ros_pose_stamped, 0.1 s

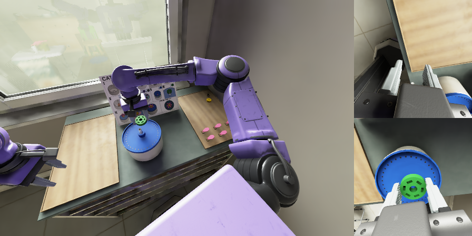R 499 -85 188, 0 -1 -100, -14 -99 1, 50. L 420 240 197, 0 0 -100, 83 -55 0, 44. Base. Head -32 50. Camera 115 -40 612, 54 -35 -77, -54 -84 0
right_pose: {position: {x: 0.4990, y: -0.0846, z: 0.1881}, orientation: {x: 0.998, y: -0.070, z: -0.001, w: 0.004}}
right_gripper: {position: 0.0502}
left_pose: {position: {x: 0.4205, y: 0.2405, z: 0.1971}, orientation: {x: -0.881, y: -0.472, z: -0.001, w: 0.000}}
left_gripper: {position: 0.0443}
base: {forward: 0.0000, left: 0.0000, turn_left: 0.000}
head: {pan: -0.567, tilt: 0.874}

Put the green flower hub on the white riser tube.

right_pose: {position: {x: 0.4994, y: -0.0616, z: 0.1857}, orientation: {x: 1.000, y: 0.006, z: 0.001, w: 0.000}}
right_gripper: {position: 0.0403}
left_pose: {position: {x: 0.4203, y: 0.2397, z: 0.1973}, orientation: {x: -0.881, y: -0.472, z: -0.001, w: 0.000}}
head: {pan: -0.566, tilt: 0.874}
